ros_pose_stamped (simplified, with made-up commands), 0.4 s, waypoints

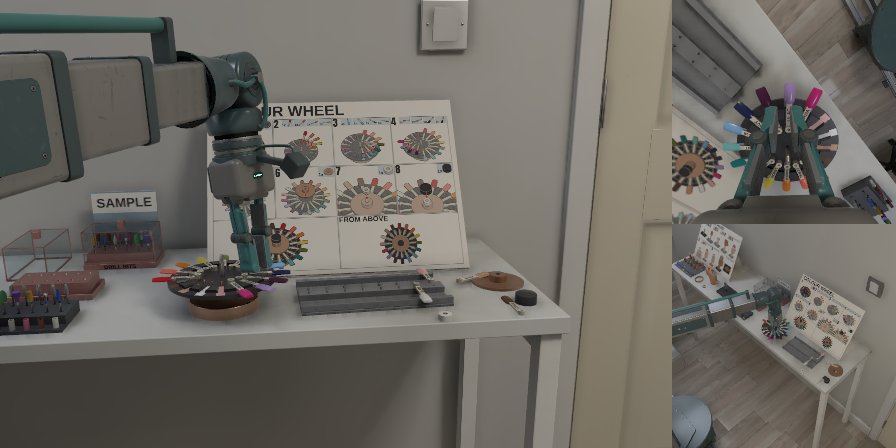R 614 -287 81, -9 -11 -99, -78 63 0, 13. Base. Camera -156 -327 323, 96 -9 -25, -9 -100 -1
pose: {position: {x: 0.6137, y: -0.2871, z: 0.0805}, orientation: {x: 0.430, y: -0.900, z: 0.029, w: 0.061}}
gripper: {position: 0.0133}
base: {forward: 0.0000, left: 0.0000, turn_left: 0.000}

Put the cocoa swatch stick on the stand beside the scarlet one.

pose: {position: {x: 0.6067, y: -0.4007, z: 0.0929}, orientation: {x: 0.701, y: -0.712, z: 0.022, w: 0.022}}
gripper: {position: 0.0163}
